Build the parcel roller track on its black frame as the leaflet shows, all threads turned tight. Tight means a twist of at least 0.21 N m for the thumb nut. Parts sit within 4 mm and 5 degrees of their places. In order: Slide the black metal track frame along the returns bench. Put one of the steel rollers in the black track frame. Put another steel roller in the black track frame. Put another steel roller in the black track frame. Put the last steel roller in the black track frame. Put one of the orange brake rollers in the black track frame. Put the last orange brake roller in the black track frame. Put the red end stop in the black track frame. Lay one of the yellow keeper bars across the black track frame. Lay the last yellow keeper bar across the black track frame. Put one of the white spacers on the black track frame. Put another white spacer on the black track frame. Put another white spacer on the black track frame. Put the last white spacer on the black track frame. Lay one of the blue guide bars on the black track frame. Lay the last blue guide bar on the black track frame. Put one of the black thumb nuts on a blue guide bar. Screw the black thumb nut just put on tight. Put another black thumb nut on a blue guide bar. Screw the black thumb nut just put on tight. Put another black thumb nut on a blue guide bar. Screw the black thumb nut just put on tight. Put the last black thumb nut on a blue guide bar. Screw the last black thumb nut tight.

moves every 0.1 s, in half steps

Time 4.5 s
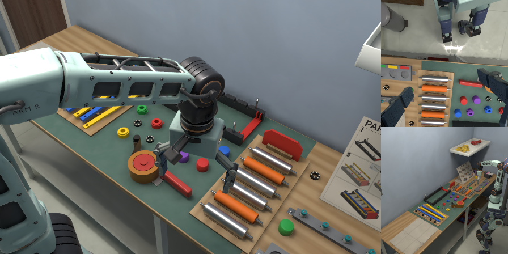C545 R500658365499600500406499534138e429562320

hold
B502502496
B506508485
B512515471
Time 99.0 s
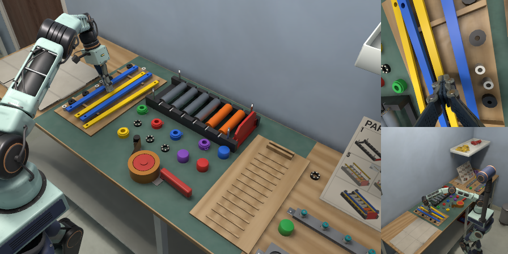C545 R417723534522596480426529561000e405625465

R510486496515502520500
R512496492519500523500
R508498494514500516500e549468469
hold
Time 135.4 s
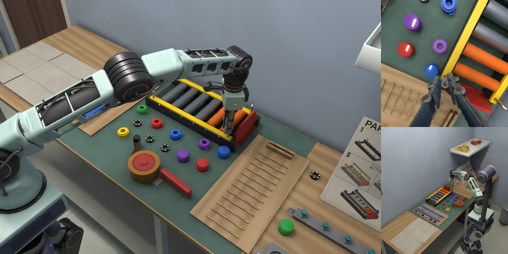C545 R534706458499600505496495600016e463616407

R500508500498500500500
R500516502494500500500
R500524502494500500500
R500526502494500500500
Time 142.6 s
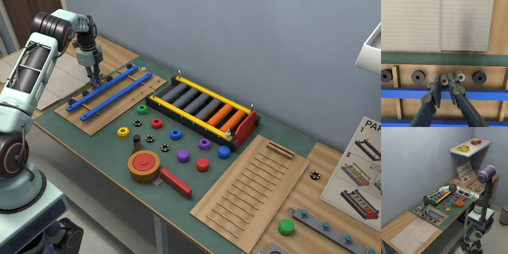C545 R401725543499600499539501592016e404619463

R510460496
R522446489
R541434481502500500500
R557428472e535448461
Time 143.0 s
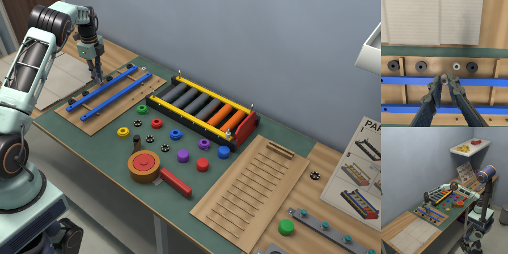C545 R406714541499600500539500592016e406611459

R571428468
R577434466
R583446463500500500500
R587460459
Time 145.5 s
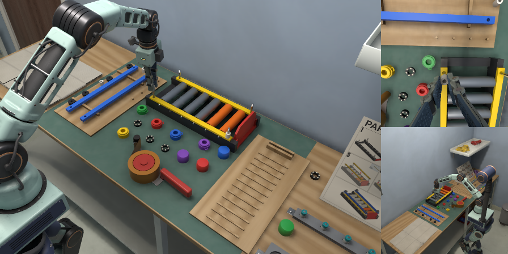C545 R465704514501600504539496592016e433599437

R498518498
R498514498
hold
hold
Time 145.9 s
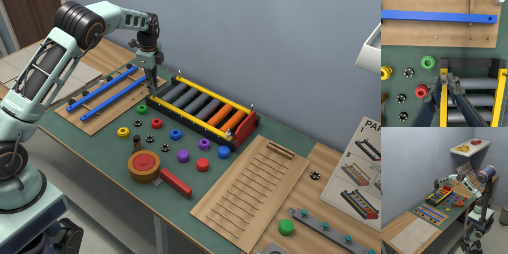C545 R465706514501600504539496592016e433600437

hold
R498508498496500502500
R500518500494500504500
R500526500494500504500
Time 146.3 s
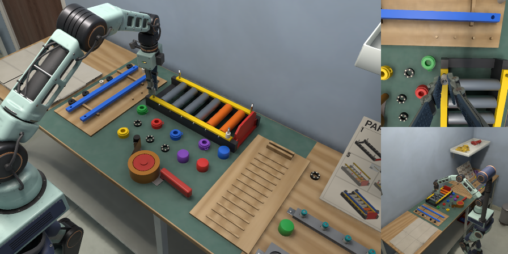C545 R466709514499600502539499592016e434602439

R500526502496500502500
R498520500
R500514500
R500510500
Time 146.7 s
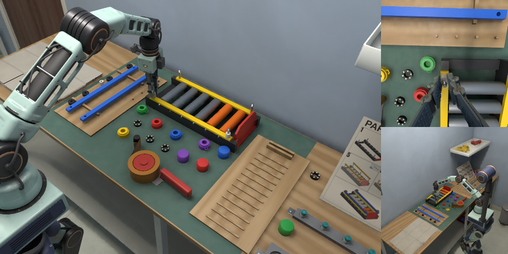C545 R465712514499600500539500592016e434605441

R500508500498500500513
hold
R500500500500500500500
hold
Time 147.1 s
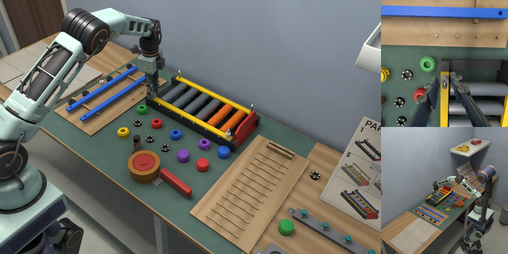C545 R465713514499600500539501592029e434606441

hold
hold
R500490500
R500480500
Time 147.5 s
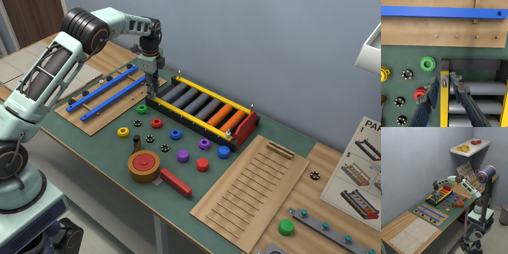C545 R465712514499600500539501592029e434606441

R498462502500498500500e502486488
R496450502502496500496e498480486
R492440506504490498500e490472484
R482438511504482498500
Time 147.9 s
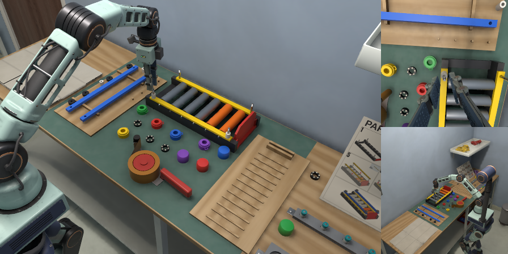C545 R464701515500600502533498594025e433601438

R476436517506474496500
R472442517508468496500
R469442521508464496500
R471446525508466494500
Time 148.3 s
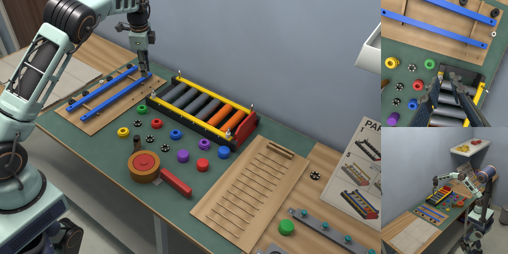C545 R458688520502600508510492599025e429594434

R471458535508466494500
R473470545508466492500
R480486557508466492500
R482494567508466492500
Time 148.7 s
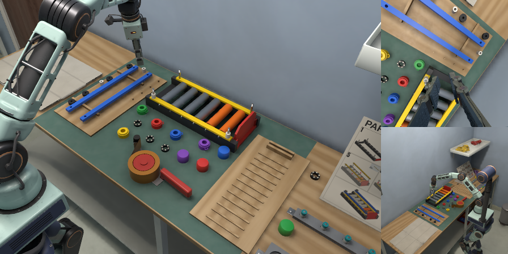C545 R453682530505599515483486598025e426593436

R484502569508466492500
R482504571508466490500
R486512564508466488500
R492522558508466488500
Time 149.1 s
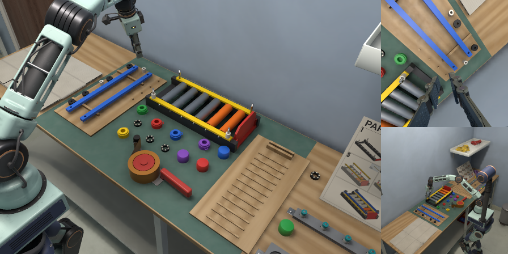C545 R450684545508597522457484589025e425601444

R496536556508466488500
R498546552508466488500
R498552550508466486500
R500552550508468486500e505542524
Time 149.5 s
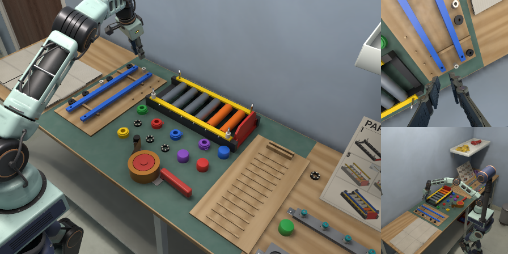C545 R449694556511595529435485574025e425609450

R500550550506468486500e505548522
R499550548506468484500
R499552548506468484500
R499550548506468484500
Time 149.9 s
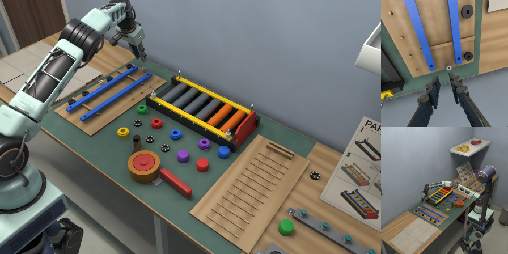C545 R449705566514593535417491556025e425621456

R499548546506470484500
R499542540506474486500
R499530530504480488500
R501520520502488492500
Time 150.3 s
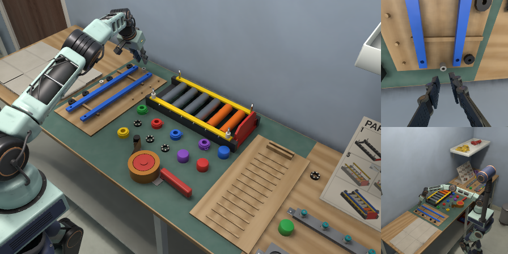C545 R449713574516590540408498540025e423631461

hold
hold
R500500500502500500500
R500500500
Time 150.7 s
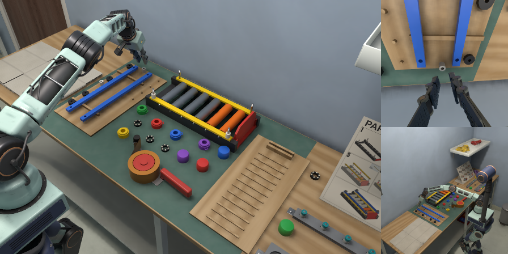C545 R449714575516590541408499539025e422633462

hold
hold
R498510496500498500500
R498520494498496500500
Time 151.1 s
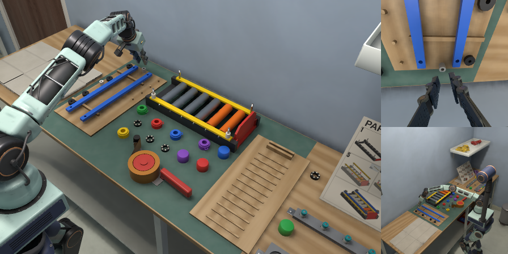C545 R449715574516590541408499538025e423632461

R500532494498496500500
R500538496500496502500
R502538498500496502500
R502528504
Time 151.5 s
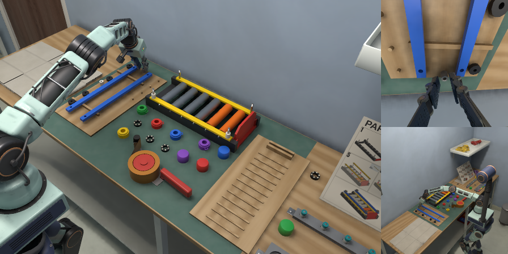C545 R449723574514590541406498535025e424635461

R502520508
R502514506
hold
hold
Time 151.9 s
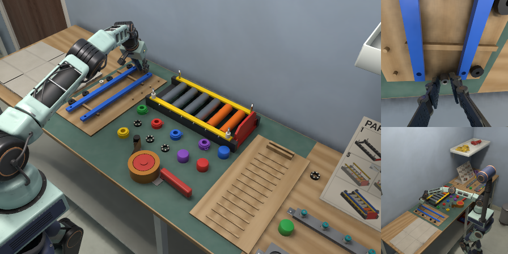C545 R450725574514590541406498535025e423639462

R500498502500500500475
hold
hold
hold
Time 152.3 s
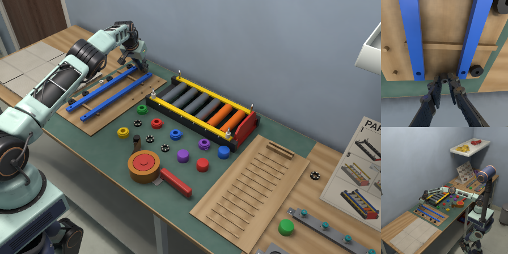C545 R450725575514590541406498535017e423640463

hold
hold
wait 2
R500492500
R500480498
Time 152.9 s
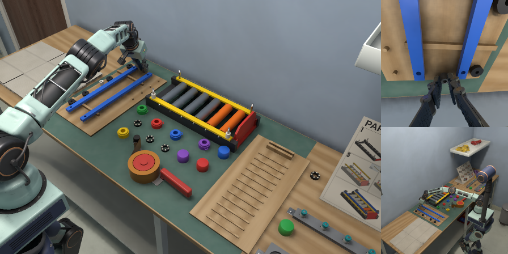C545 R450725575514590541406498535016e423639463

R506460494
R516446490
R529432479500500498500
R541426471
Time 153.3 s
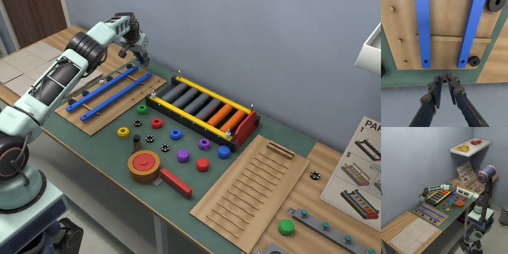C545 R453714572514590541406499535016e425631460

R551422464498500498500
R559428458
R567444454e541464459
R575458450
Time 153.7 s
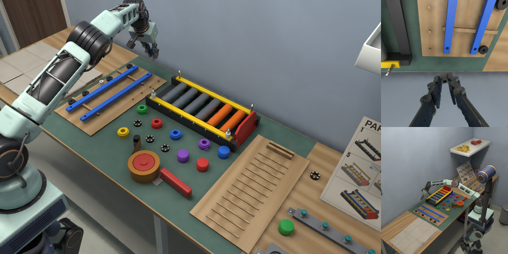C545 R465698564515590541406500535016e432620451

R582472445498500498500
R582482443
R580492444
R573500450500500498500
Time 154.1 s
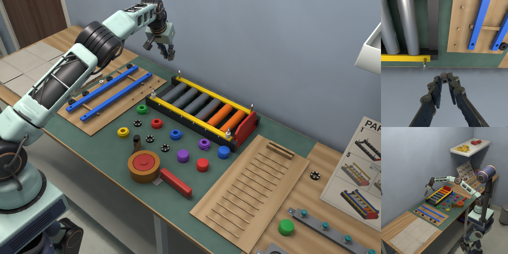C545 R483694552516590540406501535016e441616442

R557512462
R537520475
R520522487
R506516496
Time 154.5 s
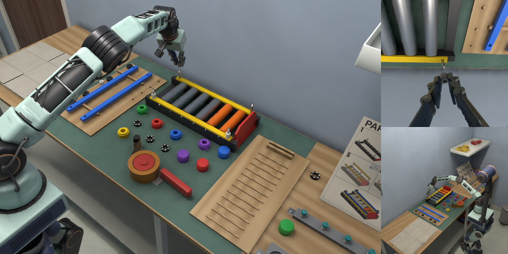C545 R492697545517590541406501535016e445617438

R500508500
R500504500
hold
hold
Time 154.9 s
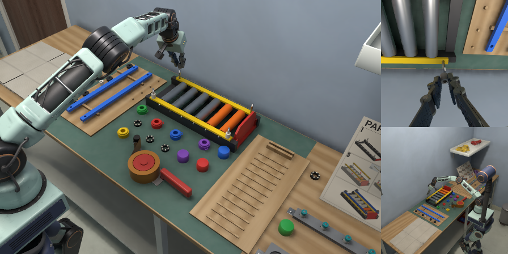C545 R492698545517590540406502535016e446617438

R498498500
R496498502
R496506502
R498514500
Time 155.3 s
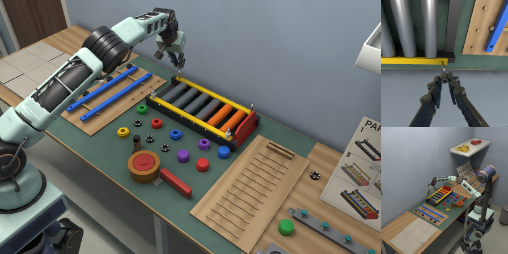C545 R491699545517590540406502535016e445617438

R500518500
R500516500
hold
hold
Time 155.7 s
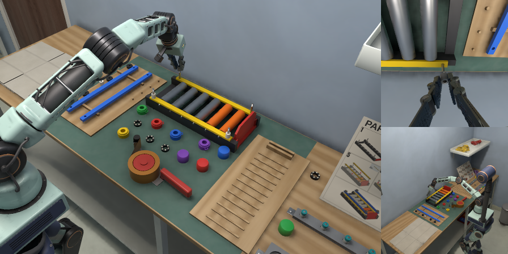C545 R491702545517590540406502535016e446618439

hold
R498506500
R498514502
R498520502
R498518500
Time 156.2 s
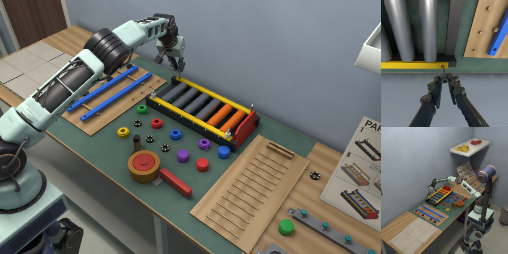C545 R491704546517590540406502535016e446619439

R496510500
hold
hold
R500510500500500502500e510512498
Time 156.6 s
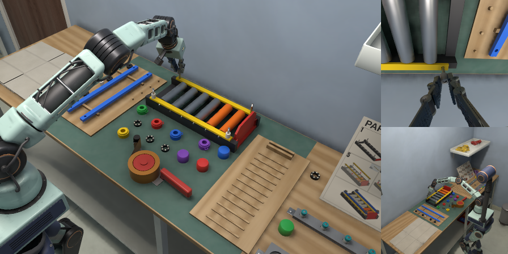C545 R491705546517590540407502535016e446619439

R500518498500500504500
R502524498502500506500
R502526498502500506500
R502522498
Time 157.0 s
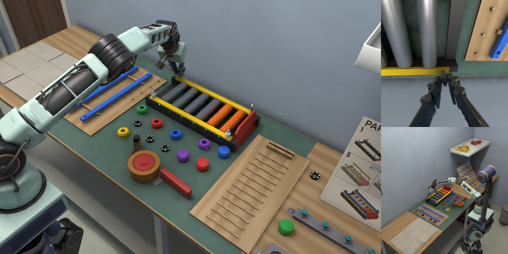C545 R491710545514590542407499536016e448623439

R500514500
R500508500
R500506500500500500512
R500504500
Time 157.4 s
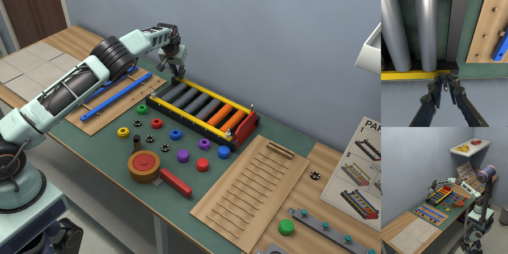C545 R491712545514590541407498535017e449624439

hold
hold
hold
hold
R498490496
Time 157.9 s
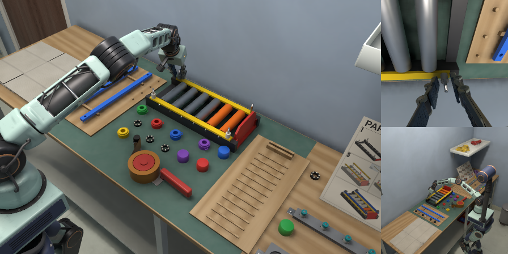C545 R491713545514590541407498535029e449624439

R498480490
R496464484
R489452478
R475444479500502502500
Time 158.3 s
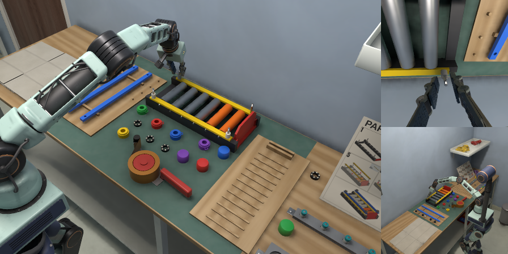C545 R490705542514590542407498535029e448617435

R458440485498504502500
R438440496498506500500
R418442504498508500500
R408448509498508502500
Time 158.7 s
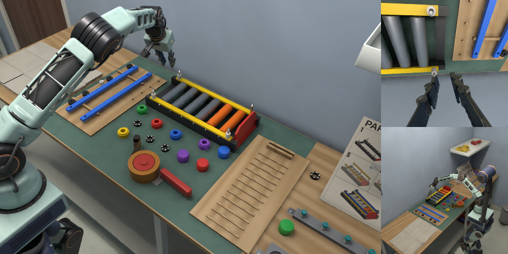C545 R477693541516590541408498540029e441603432

R402452511498510502500
R398466511498510500500e444458508
R392478513498510500500e446468512
R392490513498510500500
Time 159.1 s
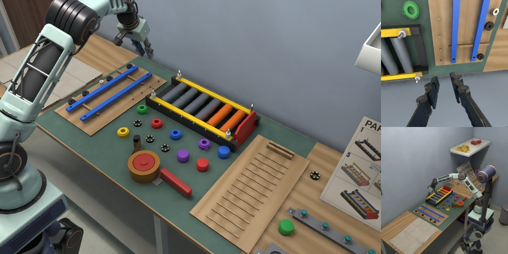C545 R455685543518591538411498546029e429594434

R392498513500508500500
R392508513500508502500
R398520513500510502500
R406542513498510500500
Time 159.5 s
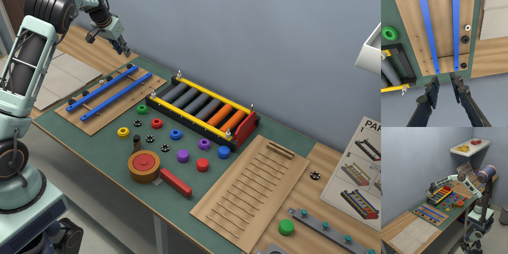C545 R432687546520591536415498553029e416590439

R414558511500510500500
R420574510500510500500
R426578510500508500500
R432576508500508500500
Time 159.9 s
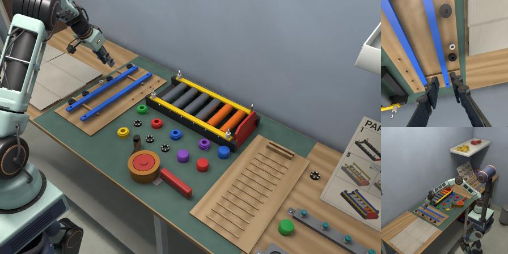C545 R414702549523591534419499559029e405595448

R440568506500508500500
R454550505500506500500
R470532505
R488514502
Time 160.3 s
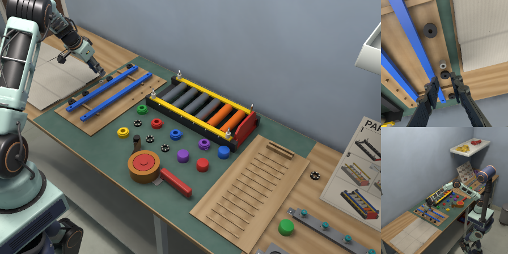C545 R404713550525591533422499563029e398600454

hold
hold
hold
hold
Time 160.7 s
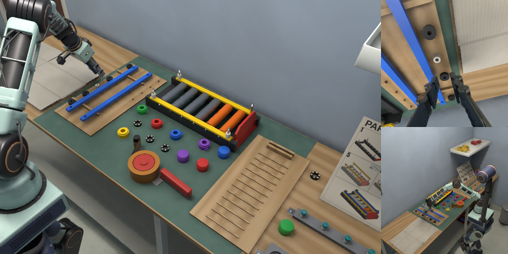C545 R404714550525591533422499562029e398600455

R498500500498496502500e512502498
R500500498498492502500e518502497
R502500496496484500500
R500500496494476500500
